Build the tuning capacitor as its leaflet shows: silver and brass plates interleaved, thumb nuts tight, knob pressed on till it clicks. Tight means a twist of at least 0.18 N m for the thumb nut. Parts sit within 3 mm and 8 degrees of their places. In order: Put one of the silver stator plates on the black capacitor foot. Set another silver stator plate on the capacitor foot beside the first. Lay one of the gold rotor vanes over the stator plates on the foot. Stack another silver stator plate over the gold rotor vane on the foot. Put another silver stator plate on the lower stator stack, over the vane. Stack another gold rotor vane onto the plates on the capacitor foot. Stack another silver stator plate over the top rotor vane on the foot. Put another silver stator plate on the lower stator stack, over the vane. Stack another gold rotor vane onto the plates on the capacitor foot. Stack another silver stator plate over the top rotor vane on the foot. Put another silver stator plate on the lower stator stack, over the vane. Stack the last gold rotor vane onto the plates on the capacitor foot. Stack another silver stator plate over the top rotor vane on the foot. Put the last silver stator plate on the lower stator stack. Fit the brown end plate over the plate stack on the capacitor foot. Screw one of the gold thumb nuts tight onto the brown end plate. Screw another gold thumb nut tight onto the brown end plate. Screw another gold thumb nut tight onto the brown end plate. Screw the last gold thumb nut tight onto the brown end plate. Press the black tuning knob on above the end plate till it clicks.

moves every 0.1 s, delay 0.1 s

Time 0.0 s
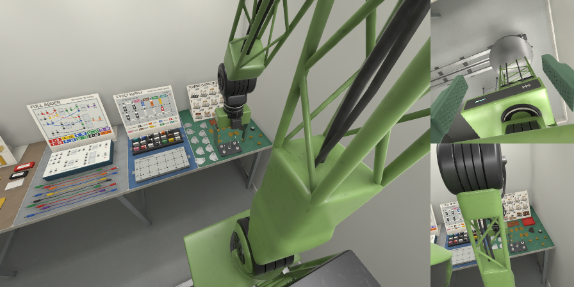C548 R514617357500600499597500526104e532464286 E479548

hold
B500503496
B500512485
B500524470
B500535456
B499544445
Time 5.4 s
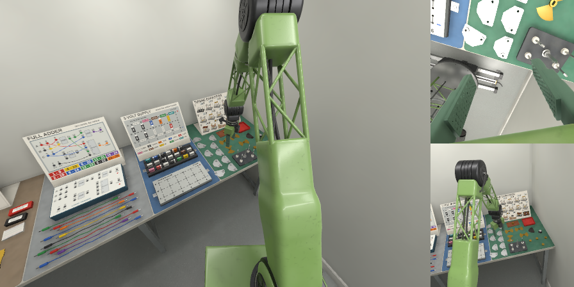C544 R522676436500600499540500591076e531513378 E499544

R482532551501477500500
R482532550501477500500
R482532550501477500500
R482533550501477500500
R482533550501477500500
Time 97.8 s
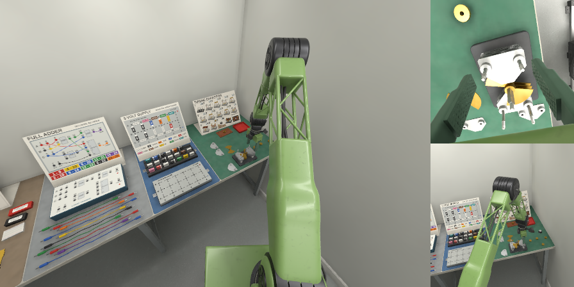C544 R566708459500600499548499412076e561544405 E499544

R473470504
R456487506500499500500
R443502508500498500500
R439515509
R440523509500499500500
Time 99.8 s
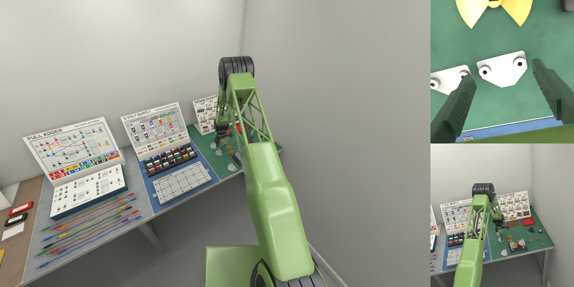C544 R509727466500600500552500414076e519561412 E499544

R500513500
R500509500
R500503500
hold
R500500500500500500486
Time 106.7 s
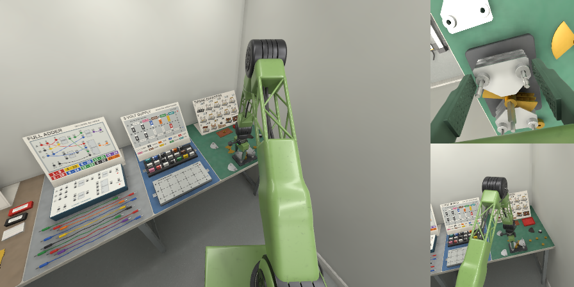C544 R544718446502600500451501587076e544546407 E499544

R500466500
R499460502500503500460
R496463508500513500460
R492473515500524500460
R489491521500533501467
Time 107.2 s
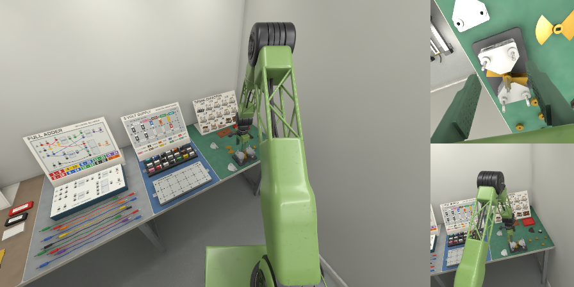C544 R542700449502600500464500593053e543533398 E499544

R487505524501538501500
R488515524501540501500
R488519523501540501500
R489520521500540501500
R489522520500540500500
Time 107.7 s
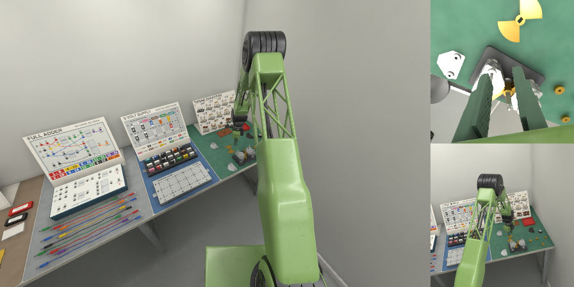C544 R537704460501600500527499596027e539539402 E499544

R490523519501541500500
R490524518501540501500
R490527519501538501500
R490530519500535501500
R492526514500523500500
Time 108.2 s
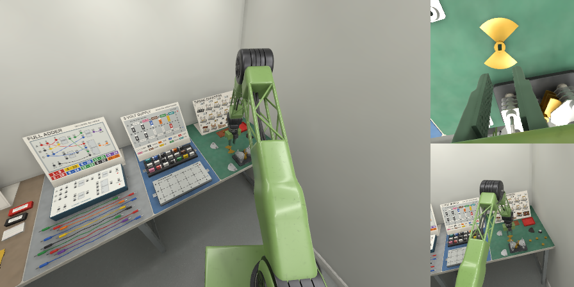C544 R530718471500600500589500546027e536554411 E499544

R496519509501510500500
R498510504
R499504502
R500500500500500500500
R500500500
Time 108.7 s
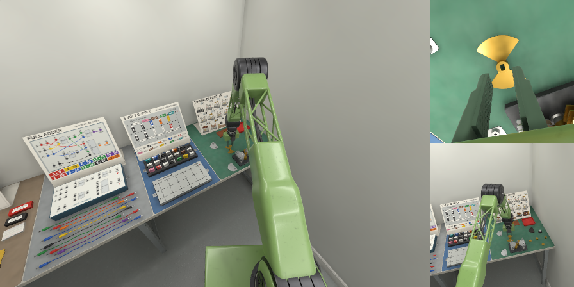C544 R528725475500600500595500532027e534562416 E499544

R500501500
R500507500
R501513500
R501517500
R500517500
R500513500
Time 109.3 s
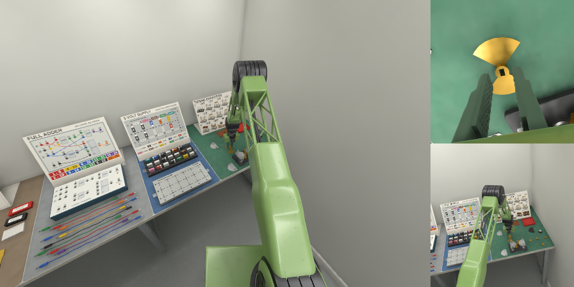C544 R529730475500600500595500532027e534566417 E499544

R500509500
hold
hold
R500500500500500500485
hold
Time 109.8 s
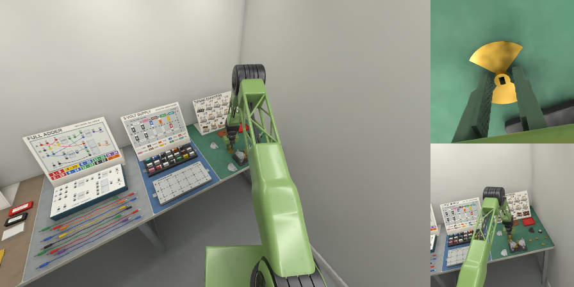C544 R529734475500600500595500532027e534570419 E499544

hold
hold
hold
R500499500500500500492
hold
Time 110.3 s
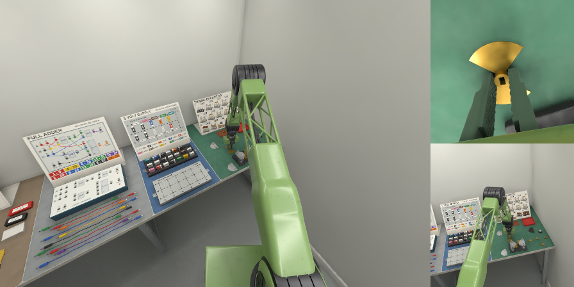C544 R529735475500600500595500532018e534570419 E499544

hold
hold
R500491500
R500480499500501500500
R502464498500507500500
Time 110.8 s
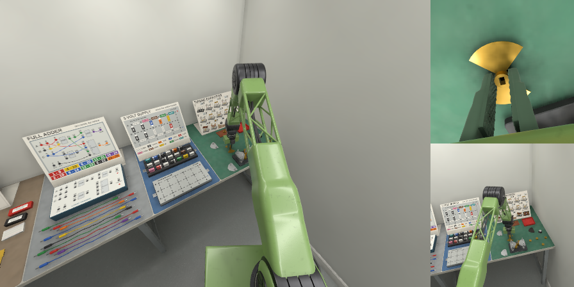C544 R529732475500600500595500532017e534568418 E499544

R505453496500515500500
R512448490500526500500
R520451482499535501500
R530463476499539501500
R538477469500539500500
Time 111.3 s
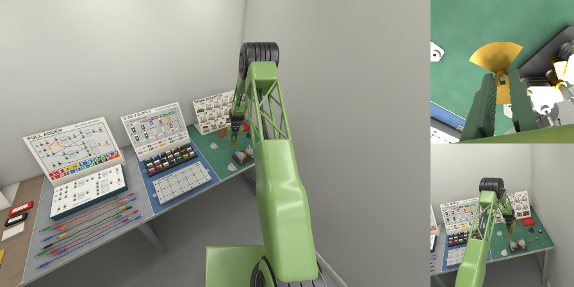C544 R535707469500600500599500488017e538548408 E499544

R540492466500536500500
R538501468499530500500
R529507476499518500500
R518509485500507500500
R508506493
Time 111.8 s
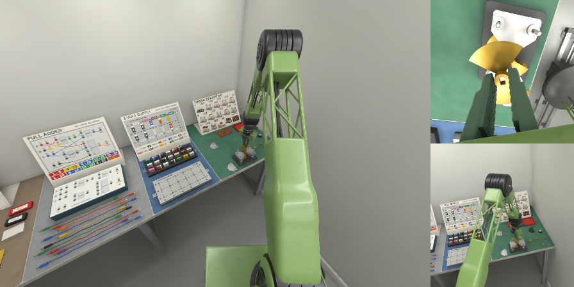C544 R554705454500600500580501441017e552538402 E499544

hold
hold
hold
hold
R500503500
R500506499
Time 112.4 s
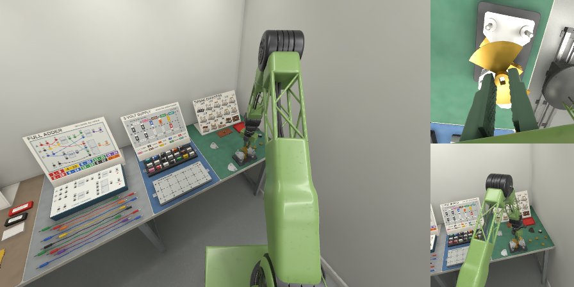C544 R555707453500600500580500440017e553539402 E499544

R500507500
R500505500
R500505500
R500505500
R500505500
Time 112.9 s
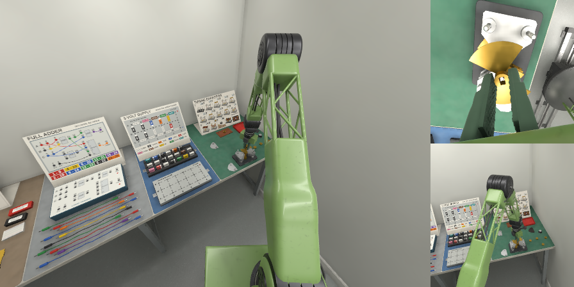C544 R555710452500600500580501440017e553541404 E499544

R500505500
R500506500
R500508500
R500513500
R500517500
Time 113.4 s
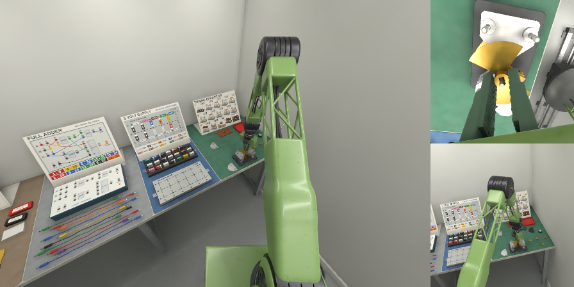C544 R555714453500600500580500440017e553544406 E499544

R500514500
R500508500
R500504500
hold
hold
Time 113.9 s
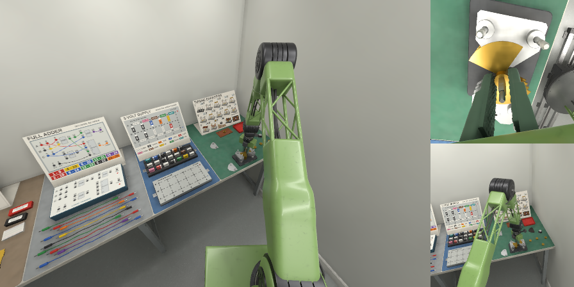C544 R555719453500600500580500440017e554549409 E499544

R500500500500500500510
hold
hold
hold
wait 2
R500492500
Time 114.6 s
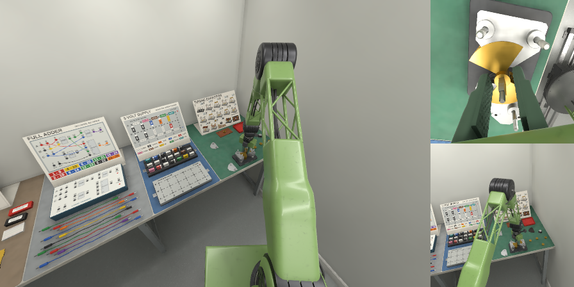C544 R555719453500600500580500440028e554549409 E499544

R500482500
R500470499
R499463501500500500540
R493462504499501500540
R483467510499502500540
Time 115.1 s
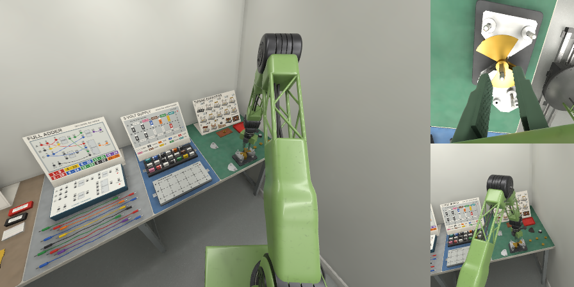C544 R555708453500600500580500440031e553540403 E499544

R469482518500505500533
R458496524500509500500
R451509528500510500500
R450516529500511500500
R450521529500511500500
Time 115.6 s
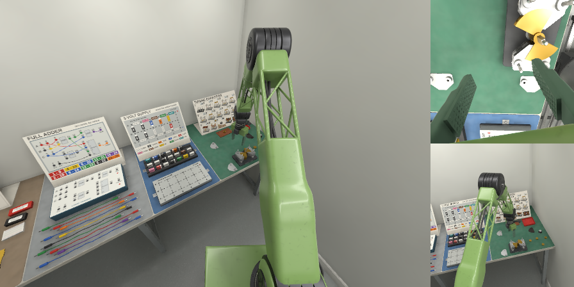C544 R540699461500600500574500433076e540538402 E499544

R451526528500511500500
R452528527501512500500
R454528527501511500500
R458528525501508500500
R464527521501505501500
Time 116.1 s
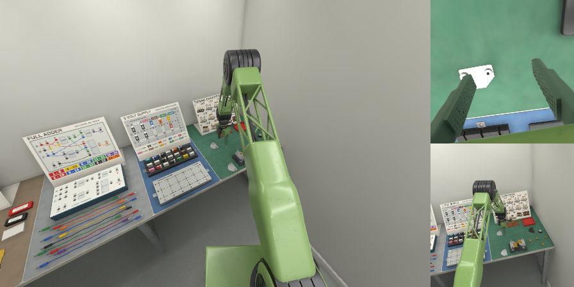C544 R511714478501600499556499417076e522556411 E499544

R474521515501503501500
R484514509
R492507504
R498502501500500500500
hold
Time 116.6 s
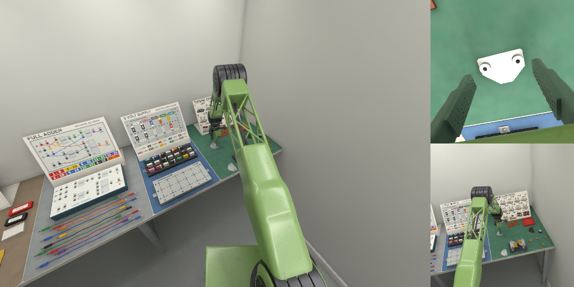C544 R498723485500600500552500414076e514569415 E499544

hold
R500506500
R500513501
R500518501
R500516500
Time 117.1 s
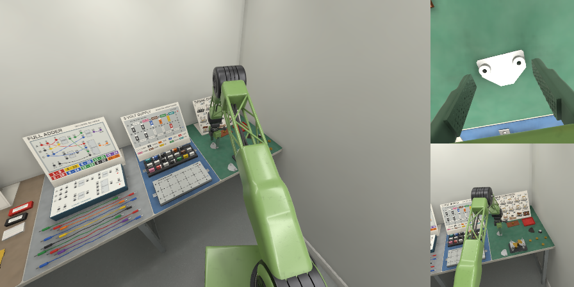C544 R498726485500600500552500414076e513571416 E499544

R500512500
R500509500
R500504500
hold
R500499500500500500486
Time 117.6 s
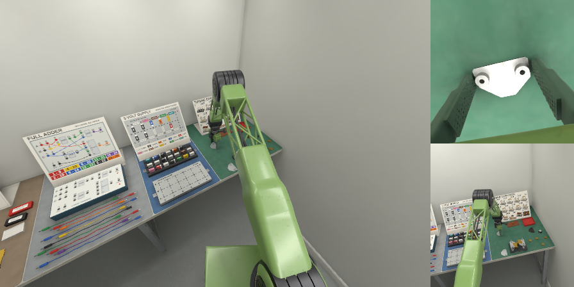C544 R498732485500600500552500414076e513575418 E499544

R500500500
hold
hold
hold
hold
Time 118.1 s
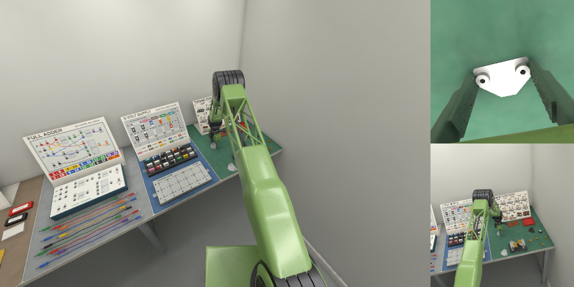C544 R498732485500600500552500414068e513575418 E499544

R500500500500500500490
hold
hold
hold
hold
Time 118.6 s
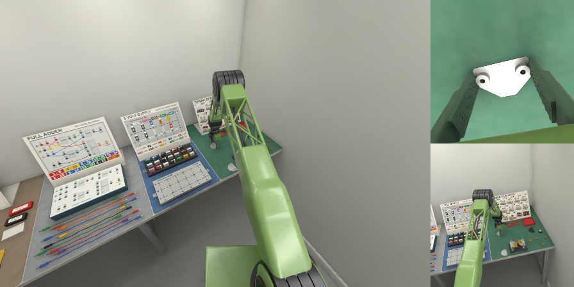C544 R498732485500600500552500414068e513575418 E499544

R500492500
R503482499
R513470495
R526465490
R539465485
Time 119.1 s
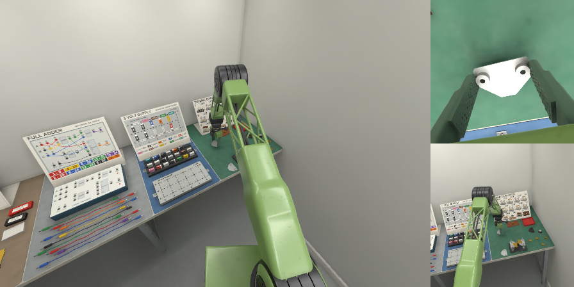C544 R502723483500600500552500414068e515569416 E499544

R548469481500501500500
R553474479
R555477479499501500500
R555481479499501500500
R556484478
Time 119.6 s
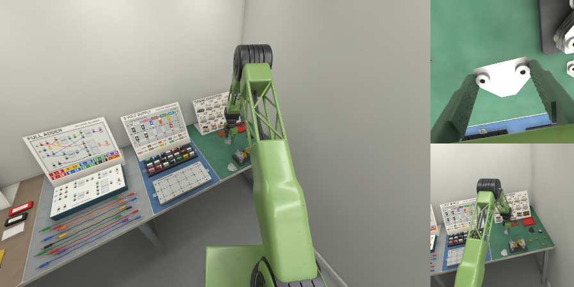C544 R529708473500600500550500414068e533550409 E499544

R557486478500501499500
R557489479500502499500
R553494479
R547498482
R534504487
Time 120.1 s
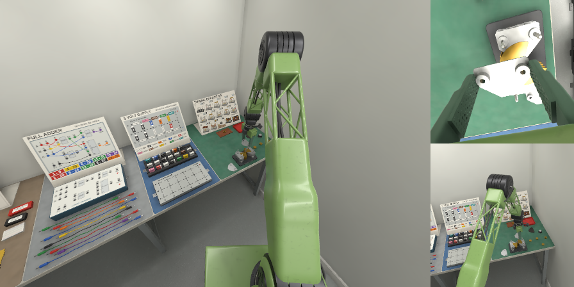C544 R556702463500600500549500413068e554540403 E499544

R520508493
R508507497
R502502498
hold
hold
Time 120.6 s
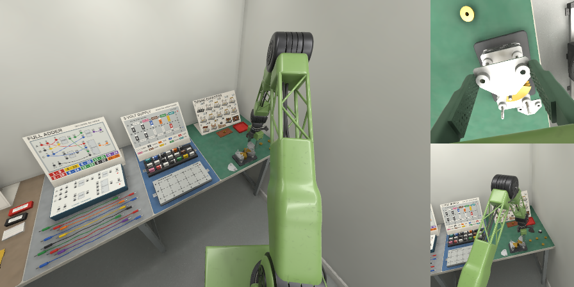C544 R567704459500600500549500413068e561540403 E499544

R500505500499501501500
R500510500498501501500
R500511501
R500507501
R500506500
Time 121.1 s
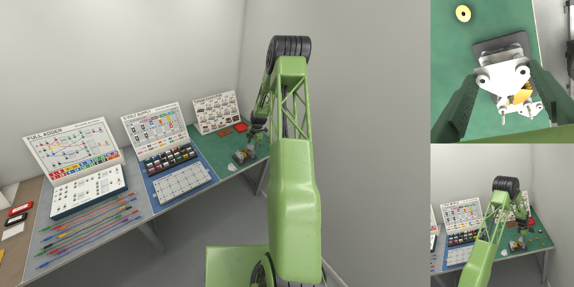C544 R566708459499600498548499412068e562543404 E499544

R500508500
R500513500
R500516500
R500514500
R500509500
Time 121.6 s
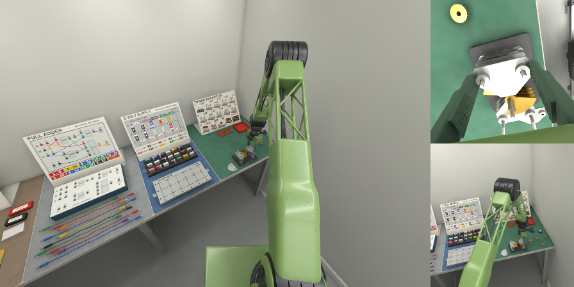C544 R566714459499600498548499412068e562547407 E499544

hold
hold
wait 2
R501501500499500500510
R501501500499500500508
R500501500
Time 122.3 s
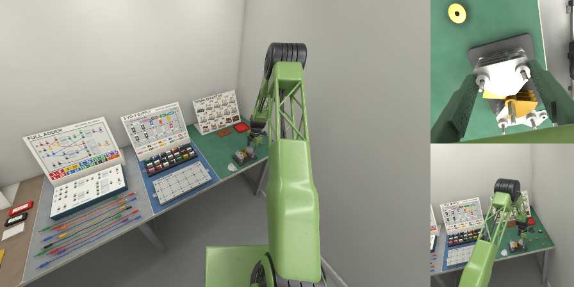C544 R566716459499600499548499412068e562549408 E499544

hold
hold
hold
R500491500
R499481500
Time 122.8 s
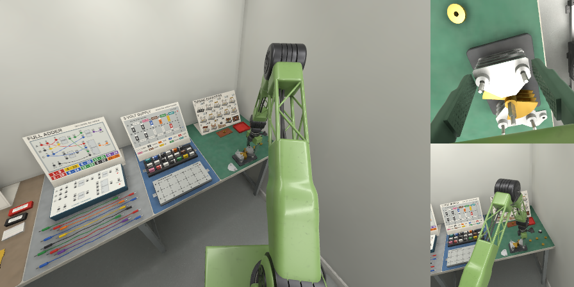C544 R567716459499600498548498412076e562549408 E499544

R495469496
R489464490
R475469478501499500500
R462480468
R454494462500498500500
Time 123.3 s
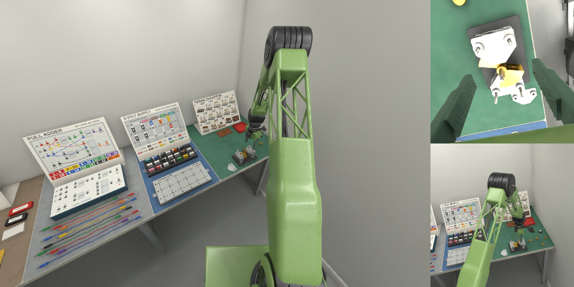C544 R559700452499600499549499413076e557536400 E499544

R453507461500498500500
R455521463500498500500
R459532466500498500500
R468540474500498500500
R478543482
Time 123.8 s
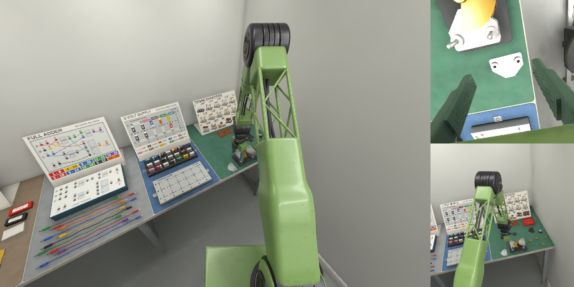C544 R537707434500600500551500414076e539534398 E499544

R488536490
R496525496
R500511498
R500504500
hold
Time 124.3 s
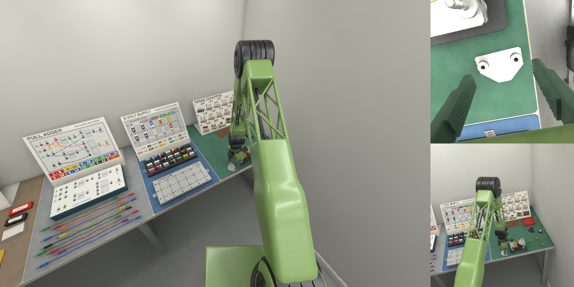C544 R531723428500600500552500415076e533546406 E499544

hold
R501506502
R501512503
R501517504
R501517502
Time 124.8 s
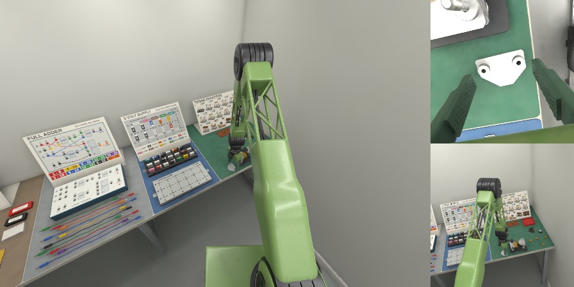C544 R531727429500600500552500415076e533549408 E499544

R500513501
R500508501
R500504500
hold
hold
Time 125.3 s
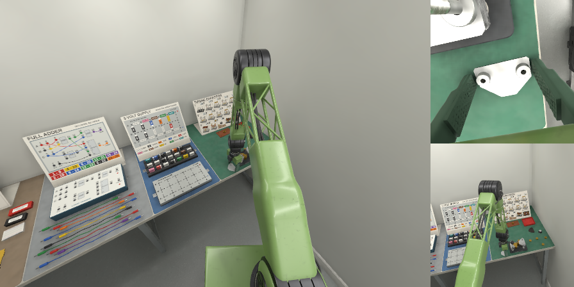C544 R531732430500600500552500415076e533554411 E499544

R500499500500500500486
hold
R500500500
hold
hold
hold
